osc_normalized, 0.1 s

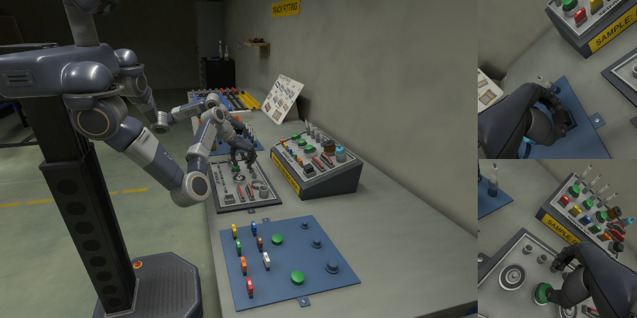R 489 29 51, -1 0 -100, 100 0 -1, 40, tips 15 19 124, 24 74 125, 6 75 126, -10 40 66, -21 39 58. L 524 272 38, 0 0 -100, -100 0 0, 23, tips 15 -28 124, 24 -65 125, 6 -66 125, -9 -40 61, -21 -39 55. Base. Camera 286 -843 544, 19 86 -47, 98 -22 -1

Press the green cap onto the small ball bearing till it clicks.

[-0.004, 0.000, -0.032, 0.000, 0.000, 0.000, 0.15, 0.000, 0.000, 0.000, 0.000, 0.000, 0.000, 0.000, 0.000, 0.000, 0.000, 0.000, 0.000, 0.000, 0.000, 0.000, -0.002, 0.000, 0.002, 0.000, 0.000, 0.000, 0.83, 0.000, 0.000, 0.000, 0.000, 0.000, 0.000, 0.000, 0.000, 0.000, 0.000, 0.000, 0.000, 0.000, 0.000, 0.000, 0.000, 0.000, 0.000]
